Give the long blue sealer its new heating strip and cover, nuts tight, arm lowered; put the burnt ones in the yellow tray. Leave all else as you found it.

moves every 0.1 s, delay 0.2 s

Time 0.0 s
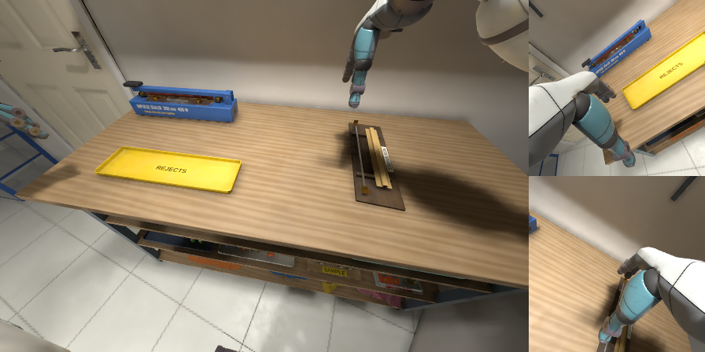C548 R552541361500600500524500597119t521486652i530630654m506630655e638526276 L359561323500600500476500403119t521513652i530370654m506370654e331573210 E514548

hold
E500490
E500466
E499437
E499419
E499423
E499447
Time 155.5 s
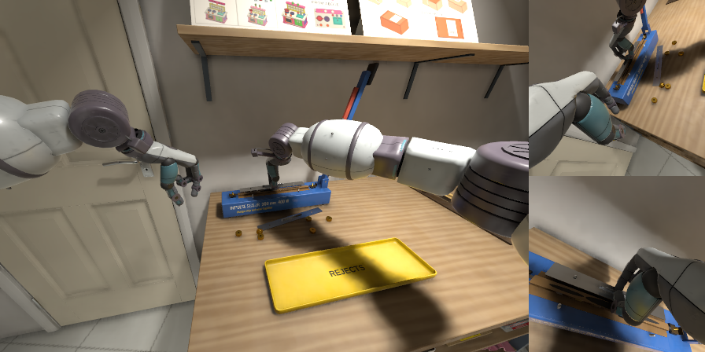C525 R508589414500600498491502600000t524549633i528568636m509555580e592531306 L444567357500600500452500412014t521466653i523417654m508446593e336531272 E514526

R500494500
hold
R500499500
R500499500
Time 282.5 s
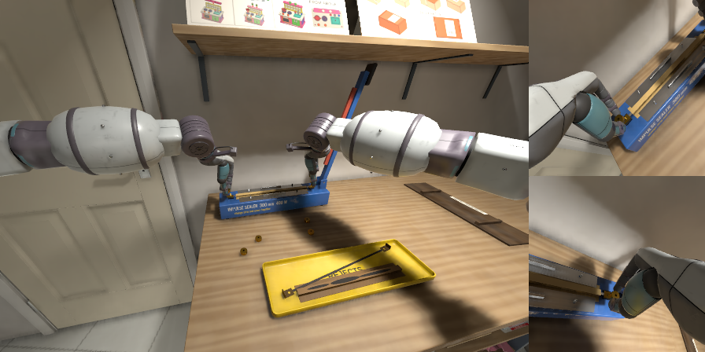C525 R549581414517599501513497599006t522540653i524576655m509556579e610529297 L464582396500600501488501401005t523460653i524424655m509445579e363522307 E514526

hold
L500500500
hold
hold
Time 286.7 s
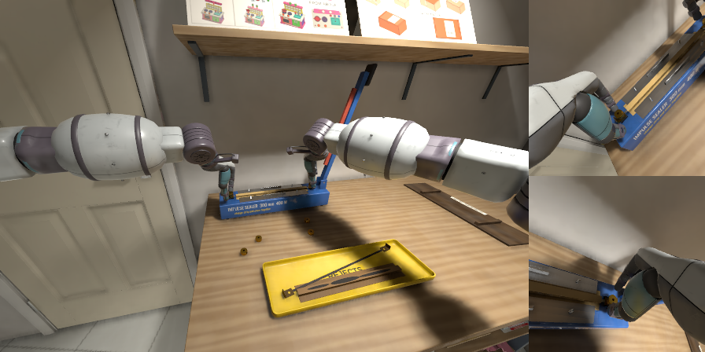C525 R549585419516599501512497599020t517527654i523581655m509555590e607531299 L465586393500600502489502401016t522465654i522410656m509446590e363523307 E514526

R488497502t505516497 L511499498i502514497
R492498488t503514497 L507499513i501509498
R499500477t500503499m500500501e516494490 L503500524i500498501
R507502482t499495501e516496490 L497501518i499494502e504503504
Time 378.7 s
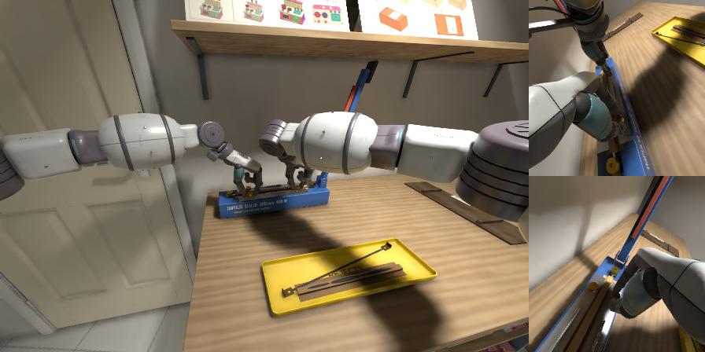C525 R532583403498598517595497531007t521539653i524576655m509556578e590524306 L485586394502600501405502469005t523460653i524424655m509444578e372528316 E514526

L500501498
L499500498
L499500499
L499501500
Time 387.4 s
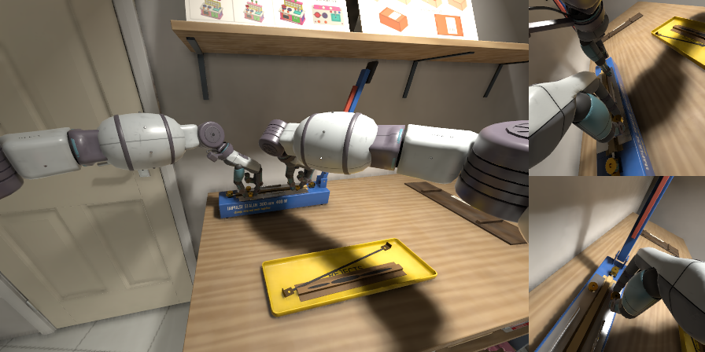C525 R532583404498598517595497531007t520539653i524575655m509556578e590524306 L485586394502600501405502469005t521459653i524424655m509444578e373528316 E514526

L499500498
L500500499
L500500500
L500501500
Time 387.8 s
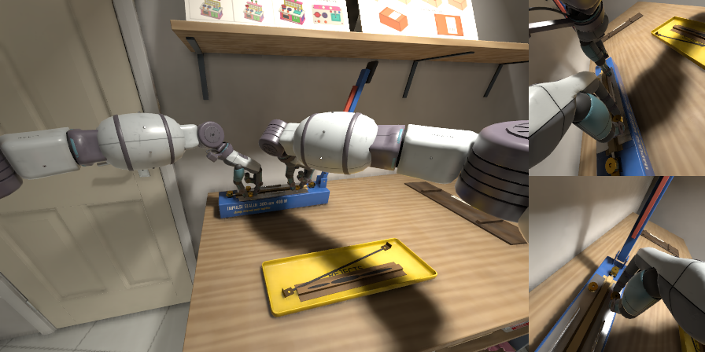C525 R532583403498598517595497531007t520539653i524575655m509556578e590524306 L485586394502600501405502469005t521459652i524424655m509444578e372528316 E514526

Rt502508498
L500502500
L500502499t504483495
L498500498
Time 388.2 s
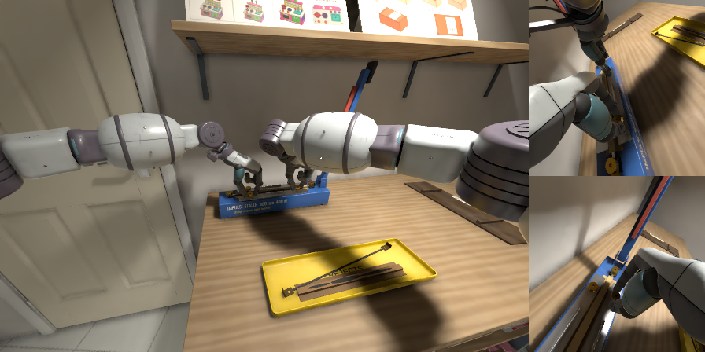C525 R532583404498598517595497531007t521538653i524575655m509556578e590524306 L485586394502600501405502469005t521459652i524424655m509444578e373528316 E514526

L499500499
L500500501
L500501501
L500502500
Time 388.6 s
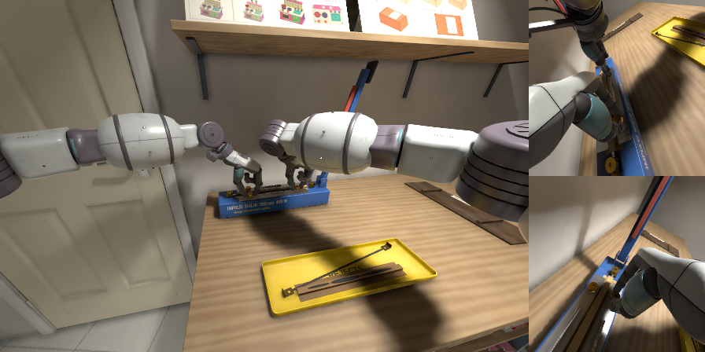C525 R532583403498598517595497531007t521538653i524575655m509556578e590524306 L485586394502600501405502469005t522459652i523423655m509444578e372528316 E514526

hold
hold
L498501499
L498500499
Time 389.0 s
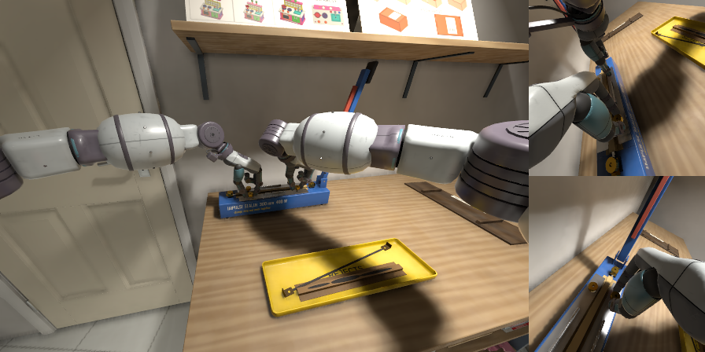C525 R532583404498598517595497531007t521538653i524575655m509556578e590524306 L485586394502600501405502469005t522459652i523423655m509444578e372528316 E514526

L498500499
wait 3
R500501500
hold
R500501499 Lt503486495i503519494
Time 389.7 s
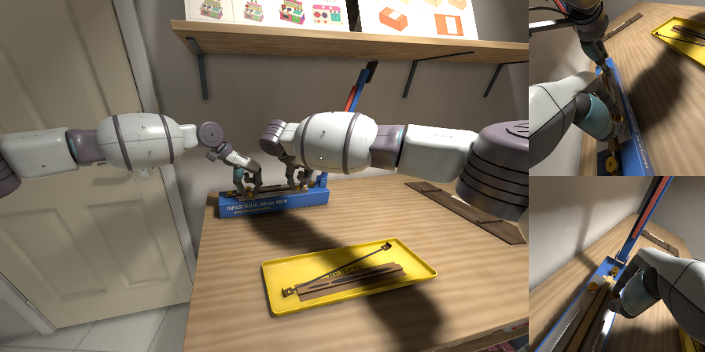C525 R532583403498598517595497531007t521538653i524575655m509556578e590524306 L485586394502600501405502469004t522458652i523422655m509444578e372528316 E514526

R499501499
hold
R499502500
hold
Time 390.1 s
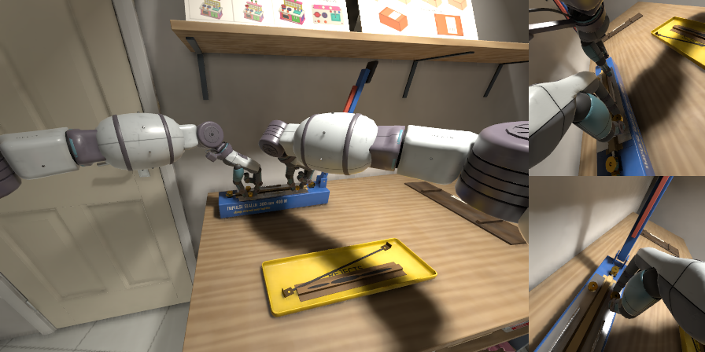C525 R532584403498598517595497531007t521538653i524575655m509556578e590524306 L485586394502600501405502469004t522458652i523422655m509444578e372528316 E514526

R500501500
R500501500
hold
R500501499
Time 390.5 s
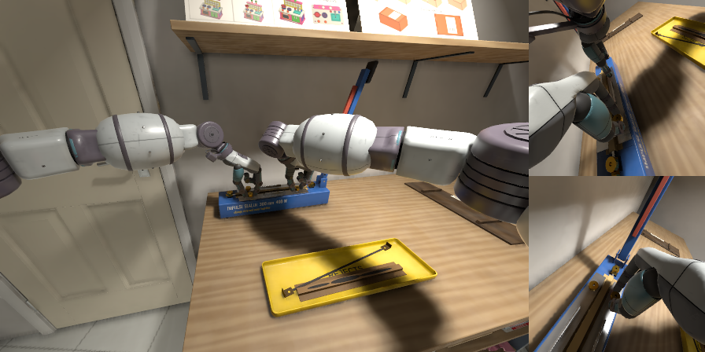C525 R532584404498598517595497531007t521538653i524575655m509556578e590525306 L485586394502600501405502469004t522458652i523422655m509444578e372528316 E514526

R500501499
R499502500
Rt500509498i502490497
R499501499t500508498i501491497
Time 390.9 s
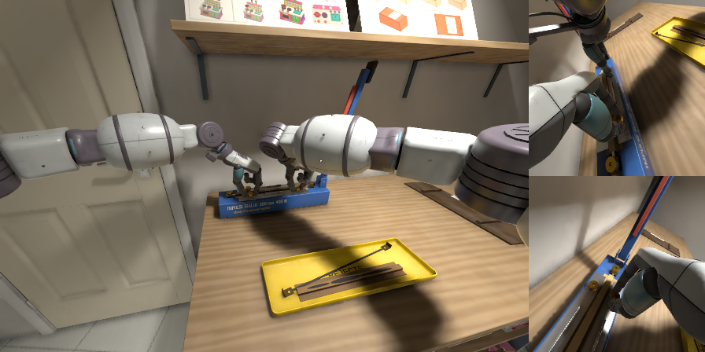C525 R532585403498598517595497531007t522538653i524575655m509556578e590525306 L485586394502600501405502469004t522458652i523422655m509444578e372528316 E514526

Rt501510498i502489497
R500502500t501511497i502487496
Rt500513497i502486496
Rt501515496i503484495
R499501500t501517495i503482494
hold
R500500500
R500499500
hold
Rt501512497i502487496
R500498500t501507498i501491497
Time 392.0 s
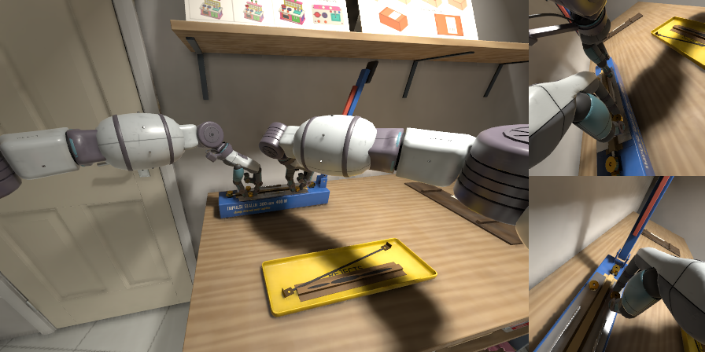C525 R532585404498598517595497531007t521539653i524575655m509556578e590525306 L485586394502600501405502469004t522458652i523422655m509444578e372528316 E514526

R500498499
Rt501508498
R500500499t501511498i502490497
Rt501512497i502488496 Lt502486496
R499501499t501511497i502490497
R499502500t501508498i501492498
R499502500
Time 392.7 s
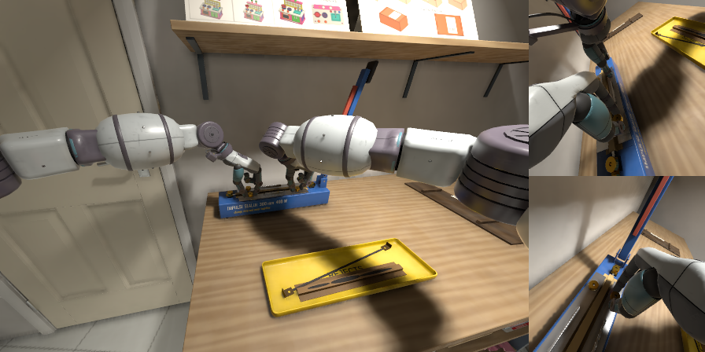C525 R532585403497598517595497531007t522539653i524575655m509556578e590525306 L485586394502600501405502469004t522458652i523422655m509444578e372528316 E514526

Rt501510498i501489497
Rt501512497i502487496
Rt501513496i502486495
Rt501515496i502484495
Rt502517495i503483494
Ri503482494
hold
hold
hold
hold
hold
hold
hold
hold
hold
hold
hold
hold
hold
hold
hold
hold
hold
hold
hold
hold
hold
hold
hold
hold
hold
hold
hold
hold
hold
Lt502487496i503520493
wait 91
Lt503488497i503521494
hold
hold
hold
hold
hold
hold
hold
hold
hold
hold
hold
hold
hold
hold
hold
hold
hold
hold
L500500500500500500500
hold
hold
hold
L500500500
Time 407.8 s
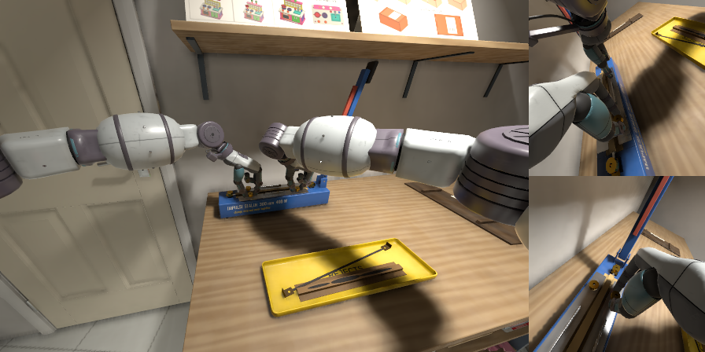C525 R532585404498598518595497531006t522539653i524575655m509556578e590526306 L485586394502600501405503469005t522460653i524424655m509444578e372528316 E514526

hold
Lt502485496i503519493
hold
L500500500
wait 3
Rt502513496i502485495 Lt502487496i502515495
Rt501505499i501494499 Lt501495499i501506499
Rt500499500i500501500 Lt500501500i500499500
hold
R500501500t500499500 Lt500501500
Rt500499500i500500499 Lt500501500i500500499
Rt500497500i500502500 Lt500503500i499498500
Lt500503500
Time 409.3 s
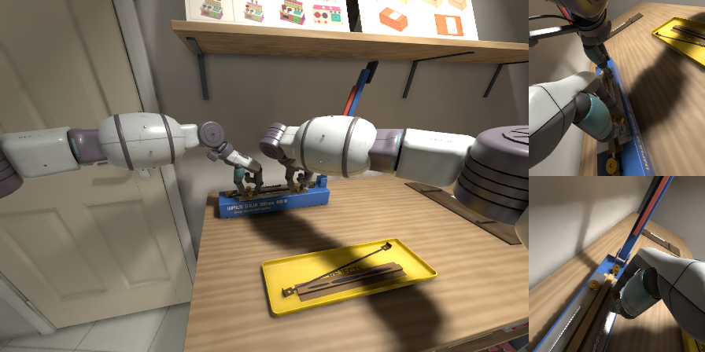C525 R532585404498598517595497531009t522537653i524577655m509556578e590526306 L485586394502600501405502469009t522462653i523422655m509444578e373527316 E514526

Rt500497500 Li500498500
Lm500500502
R500500499 L499500500m500501509
R501499495 L491500502t500499500m500500509
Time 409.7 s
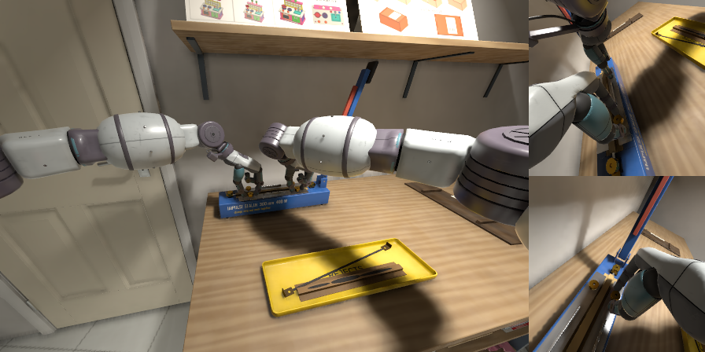C525 R532585404498598517595497531012t521535653i524579655m509556578e590526306 L485586394502600501405502469013t521465653i523420655m509444579e373527316 E514526

R502497490 L483501502500500501500m500501509
R506497489t500501500m500499502 L487501498m500499504
R509498493i500501500m500499507 L496501492i500507499m500500503
R507500501m500500507 L500500488i501512499m500500502
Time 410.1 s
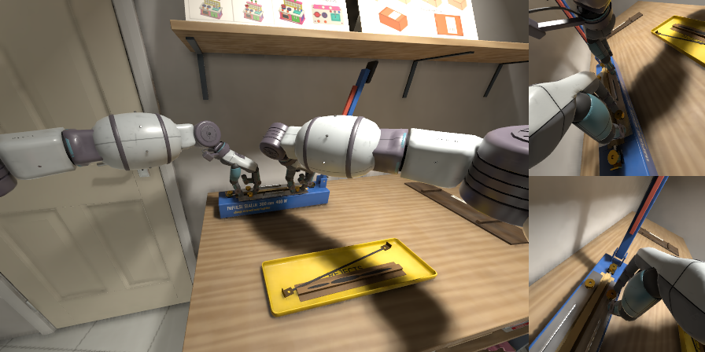C525 R533585400498598518595497531013t522534653i524579655m509556579e593525305 L481586394502600501405502469016t521464653i522410656m509445589e370528314 E514526

R501501508m500500505 L500500486i502515498
R497501512m500500503 L499499486i502516497m500501501
R497501513m500500503 L499499488i502516497
R499501514t503502500 L510499497i502513497
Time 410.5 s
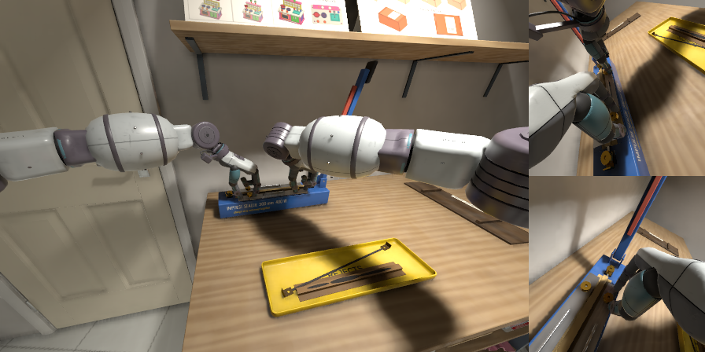C525 R535585402497598517595497531013t519534653i524580655m509555586e593526305 L482586389501600501405502469013t521464653i523416656m509445591e368527313 E514526

R499501513t504504500i499500500m500500503e490499504 L522500506i500501500m500500501
R490501506t505506500e487498505 L520502512i499494501
R479500496t504507499m500500502e486497505 L507502513i499493502
R481499490m500500502 L499501512i499495501
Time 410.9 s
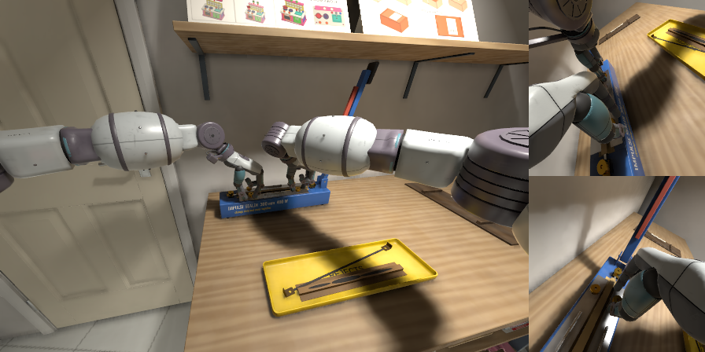C525 R532585406497599517595497531014t521533654i523580655m509555590e588526307 L488586390501600501405501469008t521464653i524425654m509446592e372526316 E514526

R492499488t500500499 L497500512
R501500487t499498500 L498500513t497499499
R502500485t498498500i501489498 L498500512t496497499
R499498485i501487498 L488500504t496494498
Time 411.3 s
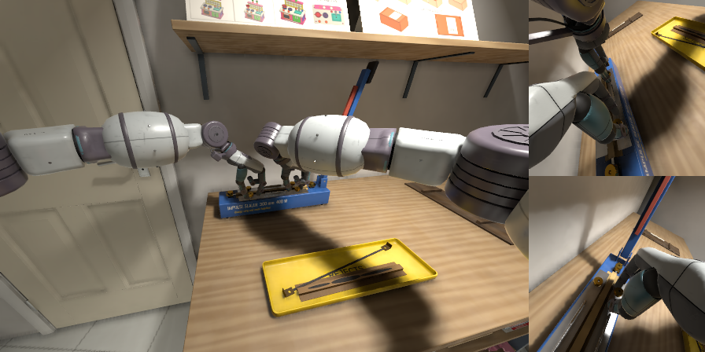C525 R529585402498598518595496531015t523537653i522589656m509555591e589526307 L487586395501600500405501469016t524469654i523420655m509446592e375526318 E514526

R499498486i502487497 L477499495t496493498
R509498495i502488497 L481499489t499496499
R520499505i501491498e511498495 L493499488t501500501e491503492
R520501511i500501500m500500501e506497497 L501500487i502510498e494504497
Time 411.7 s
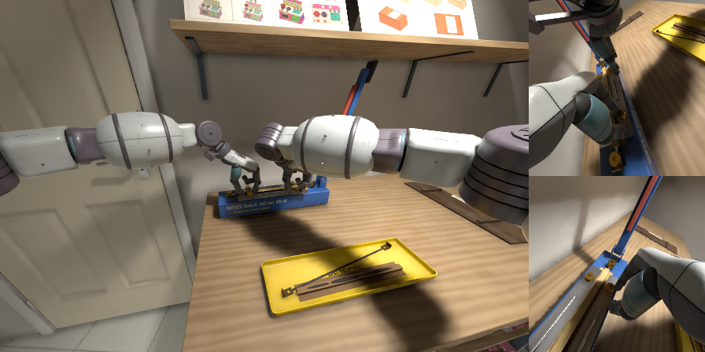C525 R530584398498598518595497531009t521536653i524576654m509555591e593525305 L481586394502600501405502469015t520463652i522411656m509446592e371527314 E514526

R508502512i499505502 L502500486i502515498e495501496
R498501512i499506502 L499499484i503516497
R497500512 L499498486i502516497
R498501513t505502501 L510499496i501513497
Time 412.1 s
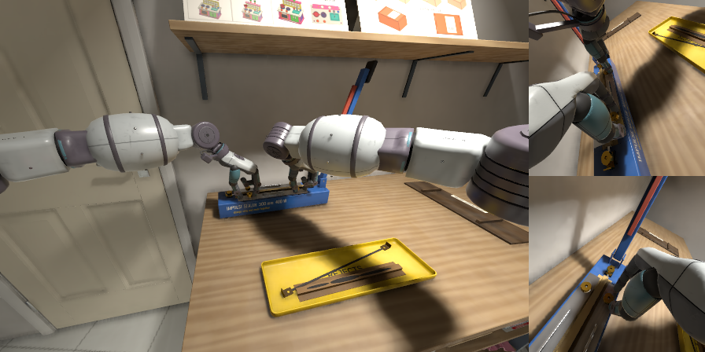C525 R535585403497599517595497531013t518534653i523579655m509555592e592525305 L482586389501600501405502469013t521464654i523416655m509446592e368527313 E514526

R498502513 L523501507i499500500
R489502506t506505500 L520502513i499494502
R479501497t505507499 L507502513i499493502
R481499490 L498501512
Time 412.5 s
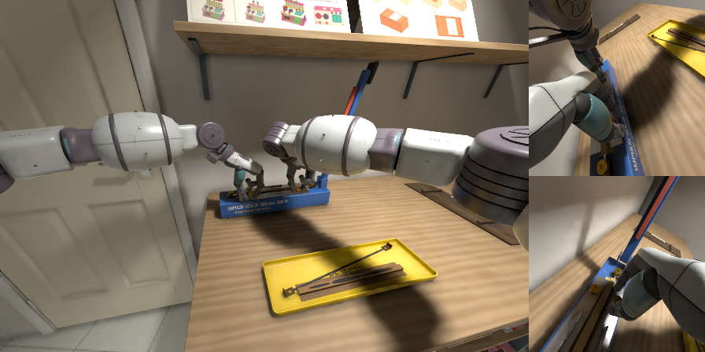C525 R532585406497599517595497531014t522534654i523580655m509555592e588526307 L488586390501600501405501469009t521464654i524424654m509446592e372526316 E514526

R492499488t500501500 L496500512
R501500487t497499500e509496496 L499501513
R502499485t497498500i500489498 L499501512t497497499
R500498484i501487497 L488500503t497494498
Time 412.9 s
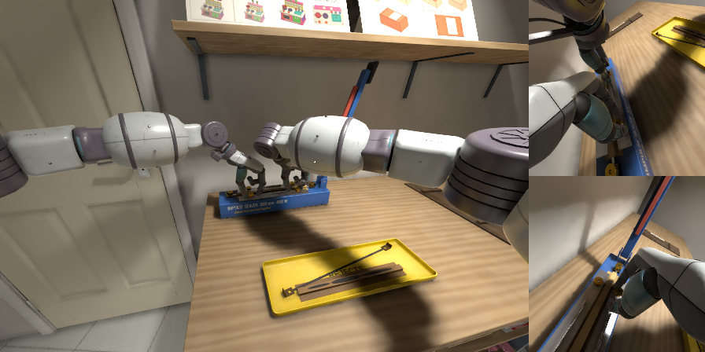C525 R529585402498598518595496531015t523537653i523590657m509555592e589526307 L487586395501600500405502469016t524469655i523420655m509446592e375527318 E514526

R500498486i501486497 L476500495t497492498
R509498495i502488497 L480500489t499496499
R520499505 L493500488t501500500
R519502511i500501500 L502501487i501510498
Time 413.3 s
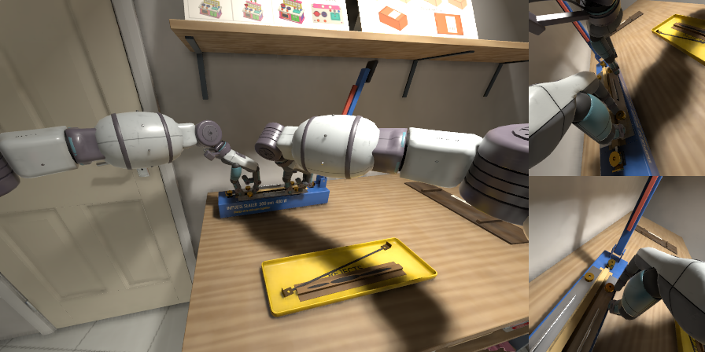C525 R531584398498598518595497531009t521536653i524576654m509555592e593525305 L481586394502600501405502469014t520463653i522410656m509446592e371527314 E514526

R508502512i499505502e497499501 L502500486i502515497
R498500512i499506502 L499498485i502517497e493502495
R497499513 L498497486i502516497
R498502513t505502500 L509500496i502514497
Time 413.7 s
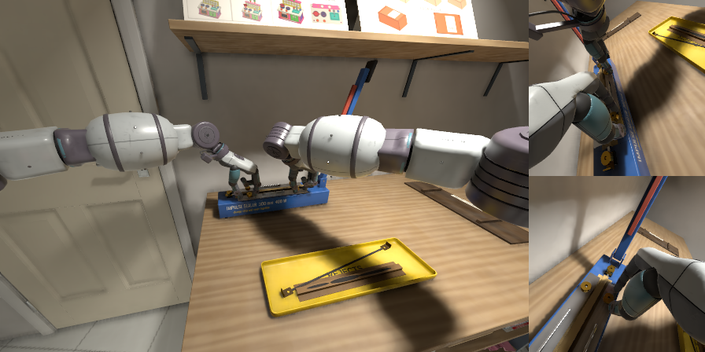C525 R535585403497599517595497531013t517534653i523579655m509555592e592525305 L482586389501600501405502469013t521463653i522415655m509446592e368527313 E514526

R498502513t506504500 L523501507i500501500
R489502506t506506499 L521503512t500501500i499494501
R479501496t505507499 L508502513i499493502
R481499489t502505499 L498501512
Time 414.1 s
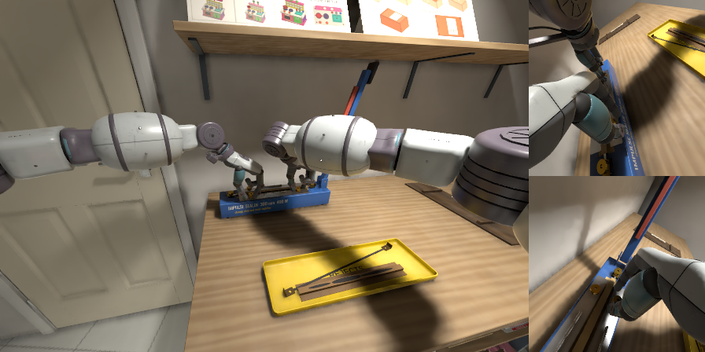C526 R532585406497599517595497531014t522534654i523580655m509555592e588526307 L488586390501600501405501469008t521464653i524424654m509446592e372526316 E514526

R492498488t500501500e503496498 L496500512
R501499487t498499500i500494498e509496496 L498501513t496498500i500499500
R502499486t497498500i500489498e509496496 L499500512
R500499485i501487497 L488500504t496494499
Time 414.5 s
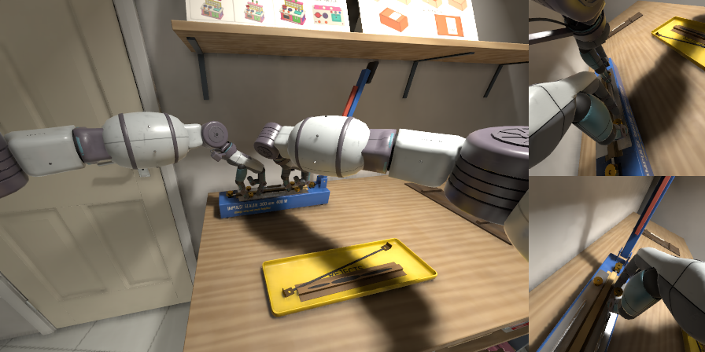C525 R529585402498598518595496531014t523538653i523589656m509555592e589526307 L487586395501600500405502469016t524469654i523420655m509446592e375527318 E514526

R499498487i501487498 L476500495t497492499
R509499495i502488498 L480501489t499495499
R520499505 L493500488t501500500
R519501511i500498500 L501501487i502511499
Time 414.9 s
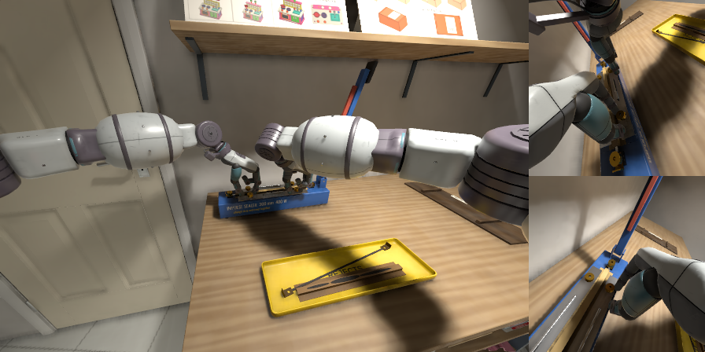C525 R531584398498598518595497531009t521536653i524577654m509555592e593525305 L481586395502600501405502469014t520463653i522410656m509446592e371527315 E514526

R508502511i499504501 L502500485i502515498
R498501511i499506501 L499498484t501501500i502517497
R497500513e490498504 L499497487i502515497
R498501514t504502500 L510499497i501512497
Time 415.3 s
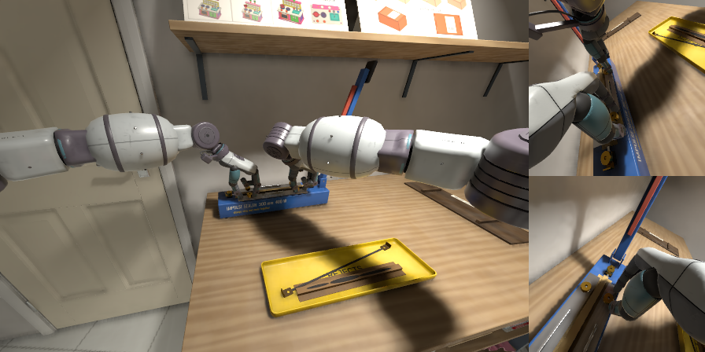C525 R535585402497599517595497531012t518534653i523578655m509555592e593526305 L482586389501600501405502469012t521464653i523416655m509446592e368527313 E514526

R498501513t506504500 L522501507i500501500e516500513
R489502506t507506500 L520503512i499495501
R479501497 L508502513i499493502
R481499490 L499500512
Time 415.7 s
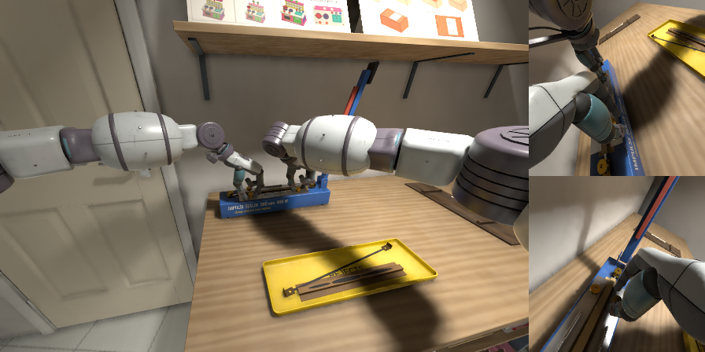C525 R532585406497599517595497531013t522534654i523580655m509555592e588526307 L488586390501600500405501469009t521464653i524424654m509446592e372526316 E514526

R492498487t499500500 L496500512
R501499486t498499500 L498501513t496498500
R502499486i500489498 L500500511
R500498485i501487498e508494496 L496500502t496494499
